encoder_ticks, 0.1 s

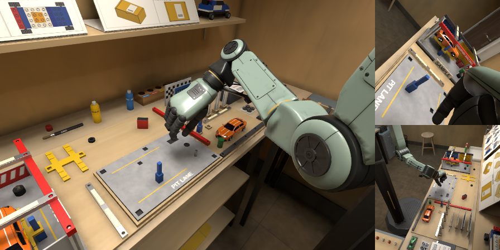R joints 77 4 96 45 -103 -111, 308 -339 917, 23 -15 -96, 77 63 8, 11, tips 19 35 148, 20 77 150, 8 52 89, -14 49 79. Torso joints 801. Base. Camera 326 148 1292, -6 -82 -57, -100 2 8
2922,2093,3138,2558,874,781,11,19,35,148,20,77,150,8,52,89,-14,49,79,801,0,0,2048

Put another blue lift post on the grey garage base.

2969,2161,3059,2544,849,731,11,19,34,148,20,77,150,8,52,90,-14,49,79,801,0,0,2048
